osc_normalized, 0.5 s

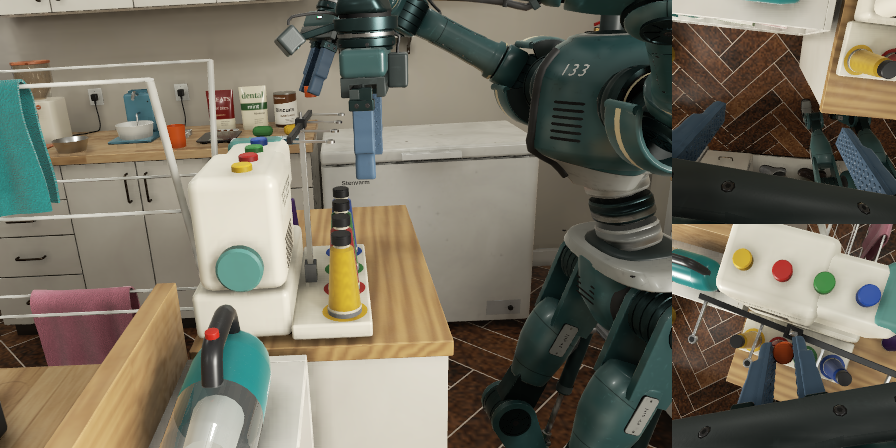R 539 -15 376, 39 17 -90, 38 -92 -1, 18. L 502 306 328, 0 0 -100, -26 -96 0, 110. Base. Camera 618 960 480, -10 -94 -33, -99 13 -5

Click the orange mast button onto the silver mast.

[0.095, -0.009, -0.017, 0.000, 0.000, 0.000, 0.99, 0.000, 0.000, 0.000, 0.000, 0.000, 0.000, -1.00, 0.000, 0.000, 0.000]
